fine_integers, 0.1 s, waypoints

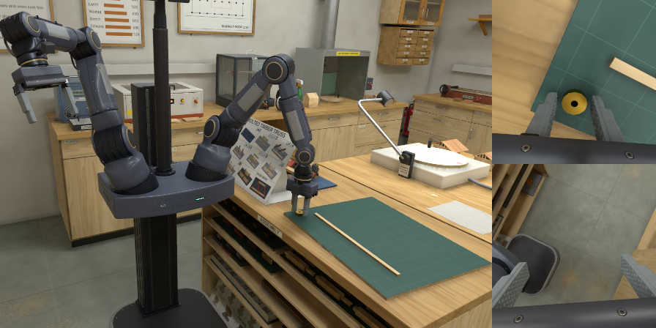R 256 -390 440, 35 20 -91, 50 -86 0, 110. L 333 398 31, 0 0 -100, 96 27 0, 40. Base. Camera 1359 -485 675, -80 50 -33, 51 86 4
25626,-38963,44003,-28689,-7765,-6102,11000,33321,39786,3126,18974,25004,-27,3997,0,0,0

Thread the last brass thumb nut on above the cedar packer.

25606,-38997,43991,-28714,-7636,-6158,11000,33395,39798,2367,19033,25022,-37,3997,-32,3,1
